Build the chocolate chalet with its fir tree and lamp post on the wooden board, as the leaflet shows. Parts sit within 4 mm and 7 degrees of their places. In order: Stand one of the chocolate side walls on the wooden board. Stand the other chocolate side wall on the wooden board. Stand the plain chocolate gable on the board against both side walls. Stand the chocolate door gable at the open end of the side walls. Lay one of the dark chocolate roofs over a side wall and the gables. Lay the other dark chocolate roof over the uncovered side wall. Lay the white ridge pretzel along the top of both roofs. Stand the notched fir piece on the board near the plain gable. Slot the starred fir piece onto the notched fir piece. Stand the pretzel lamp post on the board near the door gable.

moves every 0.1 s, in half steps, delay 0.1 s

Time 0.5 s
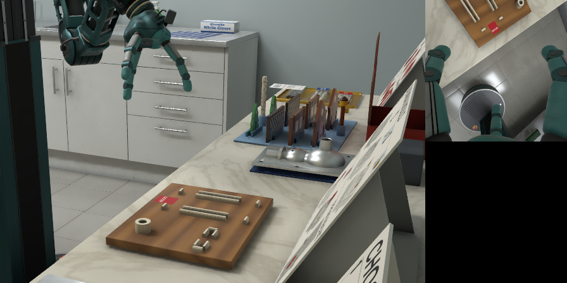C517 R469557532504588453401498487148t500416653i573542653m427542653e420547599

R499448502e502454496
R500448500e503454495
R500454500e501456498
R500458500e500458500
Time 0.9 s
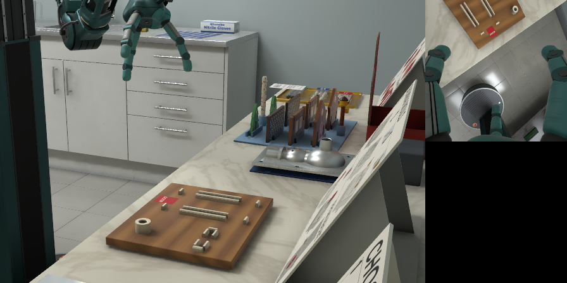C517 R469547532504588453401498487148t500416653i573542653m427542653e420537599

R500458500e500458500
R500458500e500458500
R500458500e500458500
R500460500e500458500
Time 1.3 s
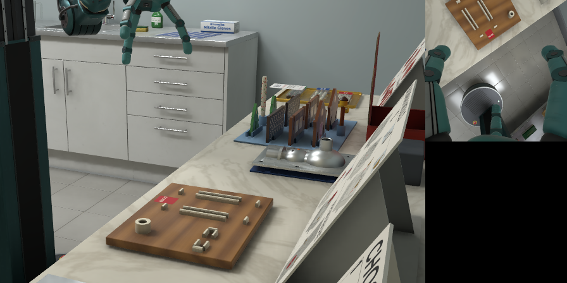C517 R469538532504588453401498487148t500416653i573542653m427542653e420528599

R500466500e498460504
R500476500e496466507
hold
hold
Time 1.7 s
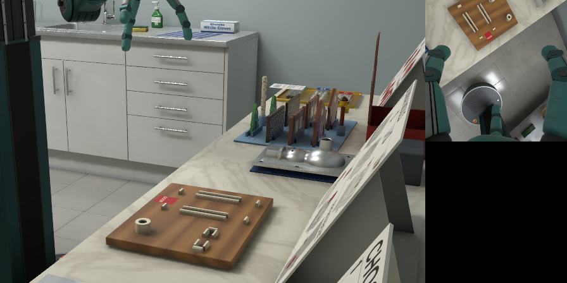C517 R469532532504588453401498487148t500416653i573542653m427542653e420522600

hold
hold
hold
R501496507500494500500t500504500i497498500m503498500
R501494514500486500500t500509500i492495500m508495500
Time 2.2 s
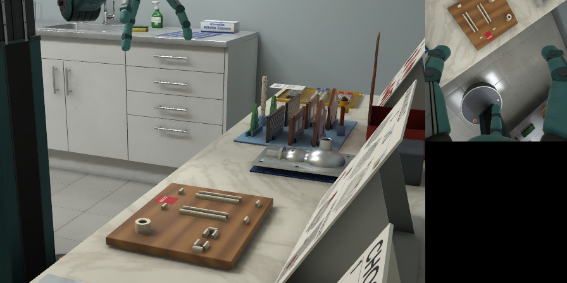C517 R469532532504588453401498487148t500416653i573542653m427542653e420522600

R501496528498476499500t500511500i490494500m510494500
R502498542499468497500t500510500i491495500m509495500
R504502556501464498500t500507500i491495500m509495500
R505506566501462498500t500505500i491495500m509495500
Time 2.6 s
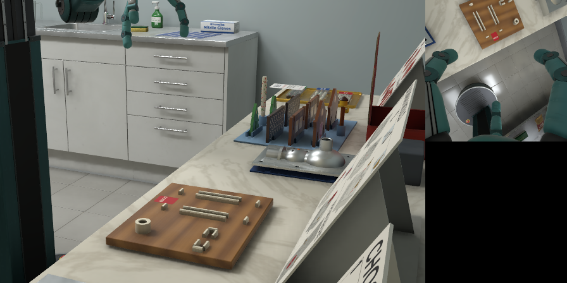C517 R470532539514588454405499468124t500429653i561535653m439535653e417524603

R505510575501460498500t500505500i491495500m509495500
R505514580501462498500t500506500i491495500m509495500
R506516585501462498500t500508500i490495500m509495500
R507518588501462498500t500508500i490494500m510494500
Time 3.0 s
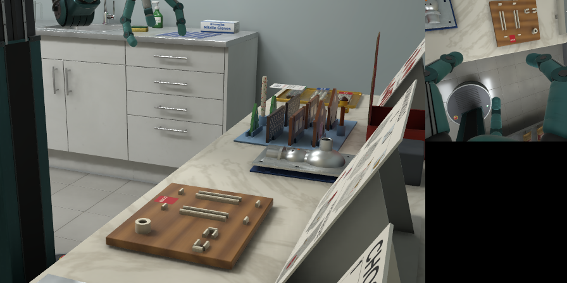C517 R471534556528587460418500443102t500437653i550529653m450529653e412527611

R506520590500462500500t500508500i490494500m510494500
R505522591501462498500t500508500i490494500m510494500
R504522593501462498500t500508500i489494500m510494500
R504520593501462498500t500509500i489494500m511494500
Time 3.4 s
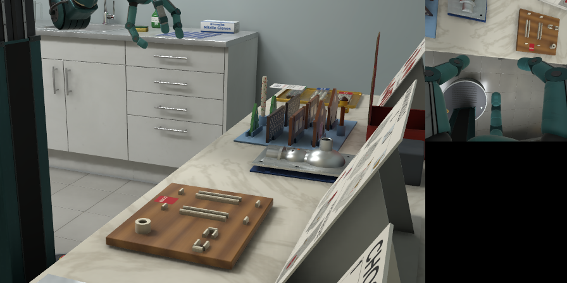C517 R473538575539587469438500422076t500447653i537522653m462522653e407530621

R503522595503460499500t500512500i489494500m511494500
R503522595503460499500t500512500i489493500m511493500
R502522594503462499500t500513500i495497500m505497500
R502520594501462498500t500513499i494497499m506497499
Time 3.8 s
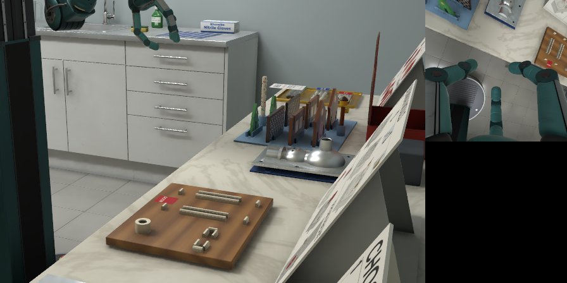C517 R475543596546587482462501407047t500462653i524514653m475514653e401530629

R502520594502462496500t500513499
R500520593504462497500t500507497i488493495m512493495
R498520592503460499500t500501500i499499500m502499500
R498518592503460499500t500501500i499500500m501500500
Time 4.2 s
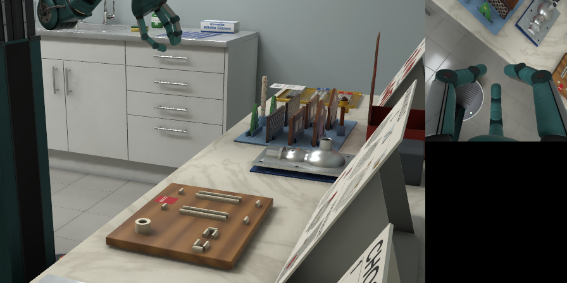C517 R475547617551586496490502401025t500475651i516509650m483510650e395530633

R499518590503462499500t500512496i488493494m512493494
R497520589503462499500t500500501i502501501m498501501
R497518589503462499500t500499501i501500501m499500501
R497516589504462497500t500496503i509505504m491505504
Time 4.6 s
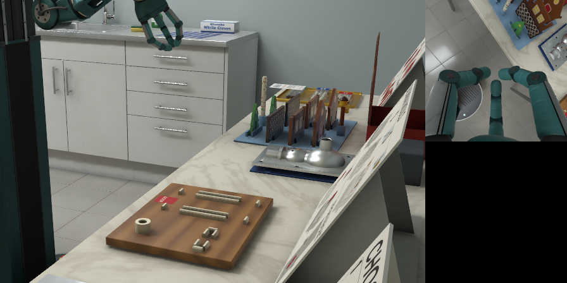C517 R475551637550586511518502402019t500479651i514508650m486508650e393530633

R495518588504460497500m495503502
R495518588503460499500
R495516588503462499500
R494516590504462497500
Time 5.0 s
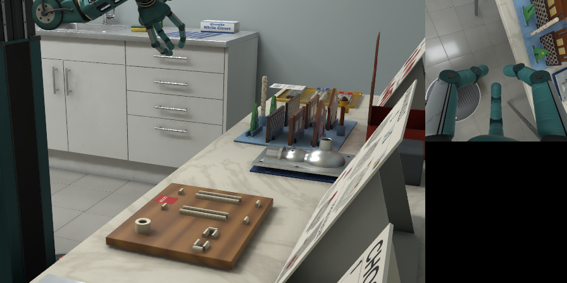C517 R474555657546585526545503411029t500477653i520511652m480511652e395530631

R494518590504462497500
R494516590501460498500
R494516590501460498500
R494516592503462499500
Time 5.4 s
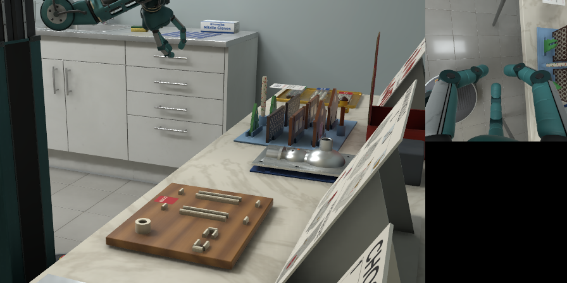C517 R473559676538584539569503427029t500477653i520512652m480512653e402530631

R494516592504462497500
R494514592504462497500
R492514591501462498500
R491514593501462498500
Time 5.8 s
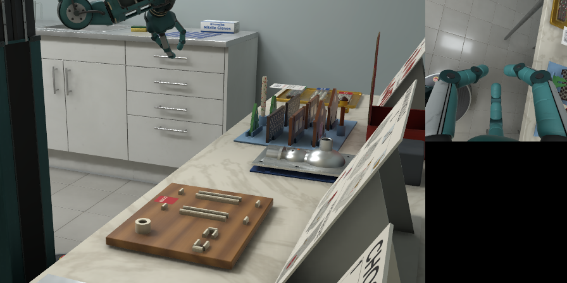C517 R471562697526583549586502449029t500477653i520512652m480512653e412529637

R491512593502460496500
R490512590504462497500
R489510578501468498500
R490508565501474498500
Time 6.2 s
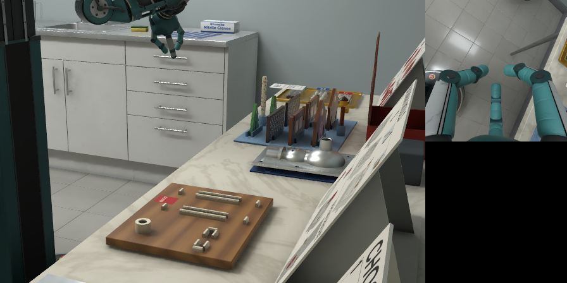C517 R468565716513582555597501475029t500477653i520512652m480512653e423525647

R493504546501480498500
R495502527500488500500
R498500512500494500500
hold
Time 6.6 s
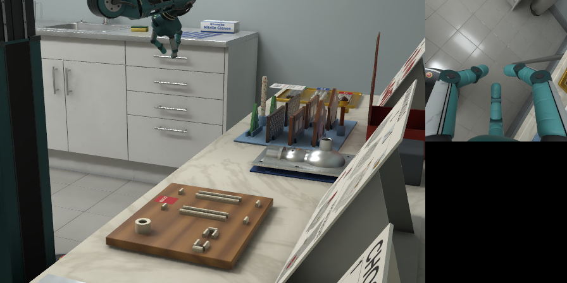C517 R467566725507582556599500488029t500477653i520512652m480512653e427523652

hold
hold
B502500499
B509500497
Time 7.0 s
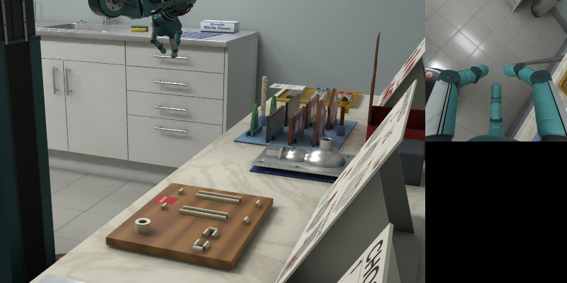C517 R467566725507582557599500488029t500477653i520512652m480512653e428523652

B518500493
B528500488
B538499484
B547499481
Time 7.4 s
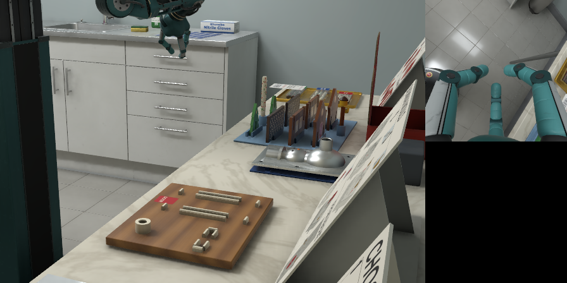C517 R480566719509582556599500485029t500477653i520512652m480512653e439523647

B553499480
R504500497 B559499477
B564498474
B568498473
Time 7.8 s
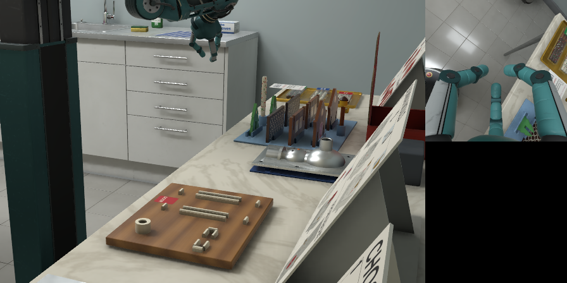C517 R509566704513582556598500478029t500477653i520512652m480512653e462523634

B569498474
B570498474
B570498473
B567498474
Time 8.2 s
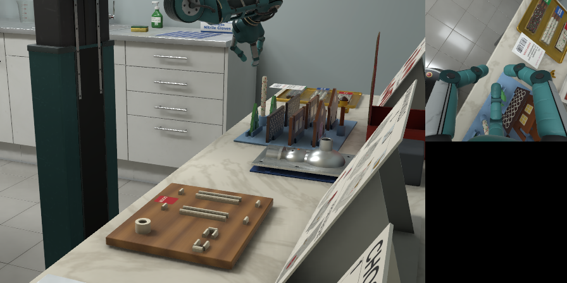C517 R543566682517582554595500470029t500477653i520512652m480512653e490523617

B563498475
B558499477
B552499481
B545499483
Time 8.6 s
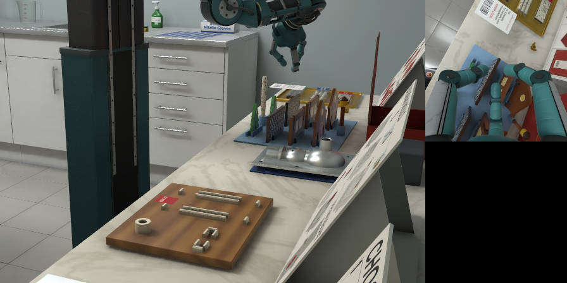C517 R569566662520582553593500464029t500477653i520512652m480512653e512523601

B536499485
B527500490
R494498503 B517500494
B508500497
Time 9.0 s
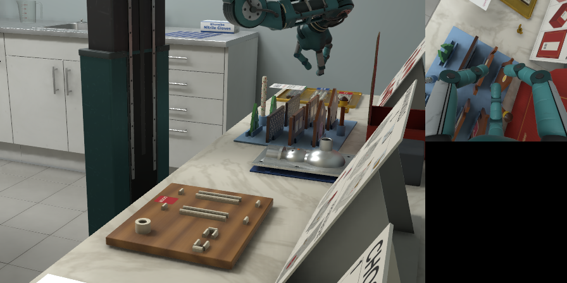C517 R582566652522582553592500461029t500477653i520512652m480512653e523523593

hold
hold
hold
hold
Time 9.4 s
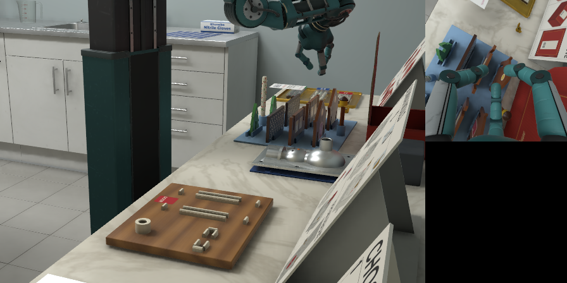C517 R581566652523582552592500461029t500477653i520512652m480512653e523523592

hold
R499522497495500502500 B500500500
R496546495488500505500
R493564496485500508500
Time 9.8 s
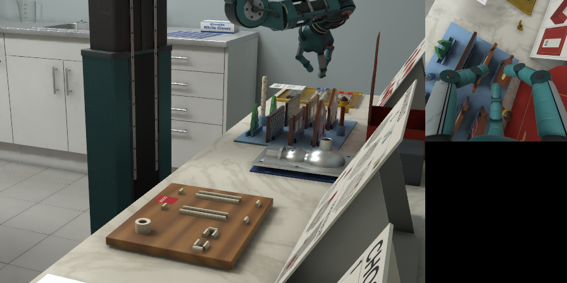C517 R581571651521585549592500460029t500477653i520512653m480512653e523523593

R494568494483498507500
R495560493484498505500
R497542494488500505500
R497522496494500503500
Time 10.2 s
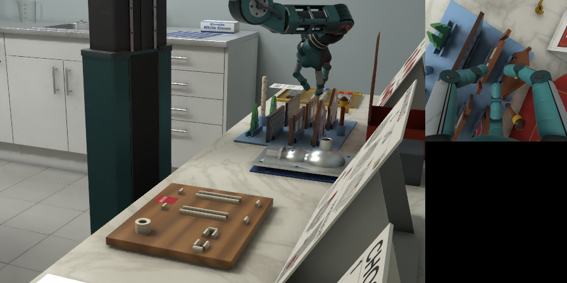C517 R580584650517590540592500461029t500477653i520512653m480512653e526521596

hold
R500500500
hold
R502502501
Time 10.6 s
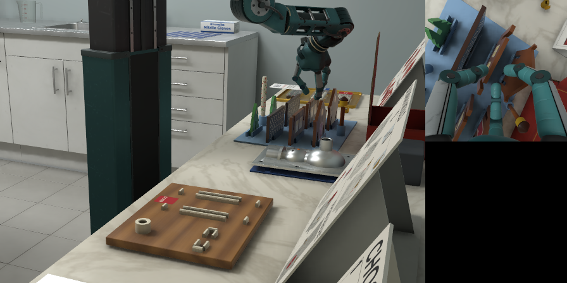C517 R580585650516591539592500461029t500477653i520512653m480512653e527520596

R503514504
R501528507
R501538510
R502540508t500503500i498499500m503499500
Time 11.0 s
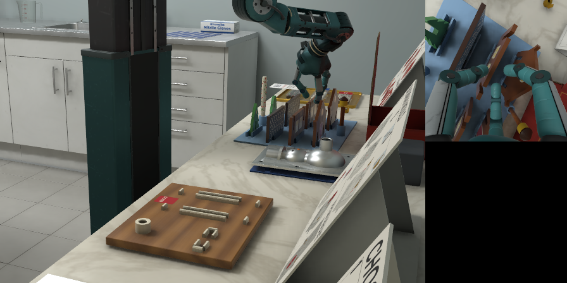C517 R580590651516591539592500461029t500477653i520512653m480512653e529519597

R502534508t500506500i496497500m505497500
R502528505
R501514503t500506500i495497500m505497500
R500504500t500506500i495497500m505497500
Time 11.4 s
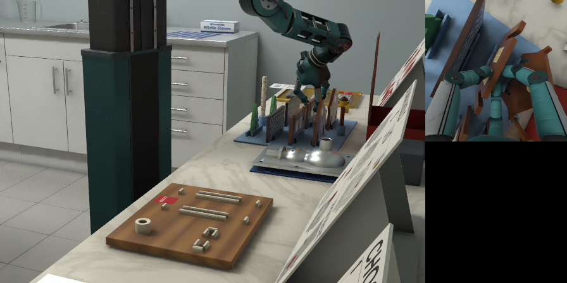C517 R581596652516591539592500461018t500483653i516509653m485509653e533517599

Rt500506500i495497500m505497500
Rt500500499i495497500m505497500
Rt500500499i494497499m501500499
Ri493496499
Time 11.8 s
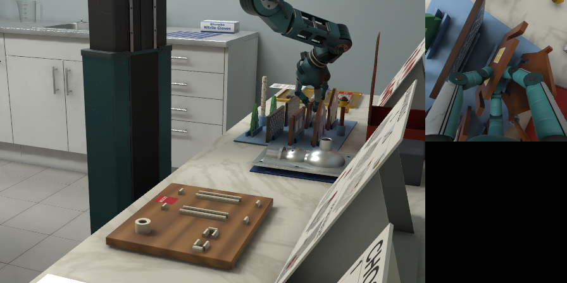C517 R581596652516591539592500461011t500484653i512507653m489507653e533517599

Ri494496499
Ri494496499
Rt500507497i492495495m507496497
R498498499t500517491i480489485m519489488
R500482500t500526485i471483475m527484479
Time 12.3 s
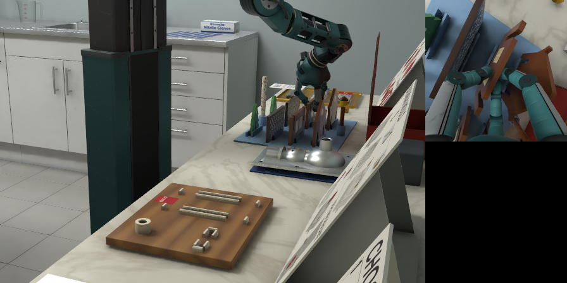C517 R581596652516591539592500461006t500484653i507504653m491505651e532517599

R500462500t500528482i470483473m525485479
R500456500i472483475m523486481
R500464500t500527483
R500480500500502500500i471483474m525486479
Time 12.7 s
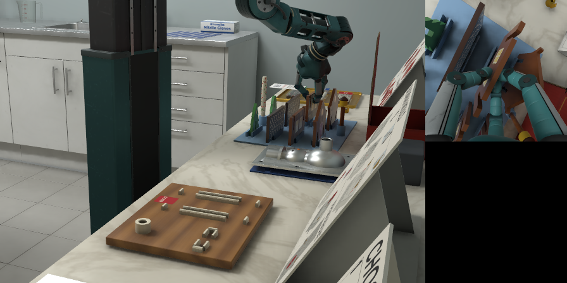C517 R581589652516591539592500461002t500485652i506503651m494503649e529519598

R500492500
hold
hold
R502490496499496493500
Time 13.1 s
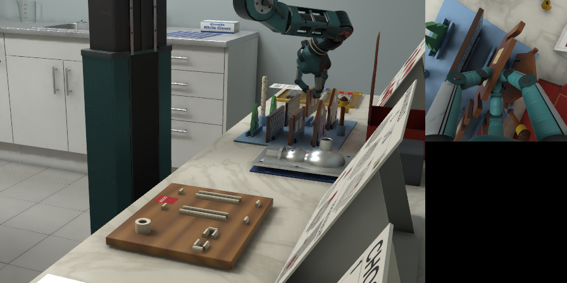C517 R581587652516591539592500461002t500485652i505503651m494503649e529519597

R501480489500492487500
R498466478500488479500
R498454470499486472500
R498448458499484468500
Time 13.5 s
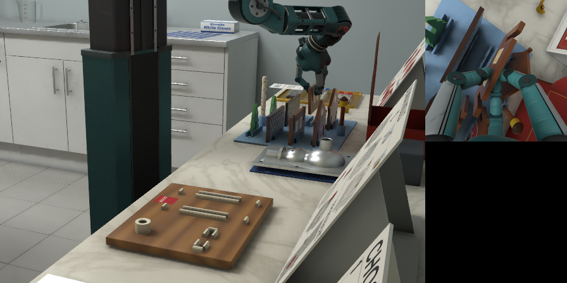C517 R581582649524589539594489467002t500485652i505503651m494503649e522523594

R498448449500482466500
R498454440498482465500
R499462434497482467500
R499476422499482468500
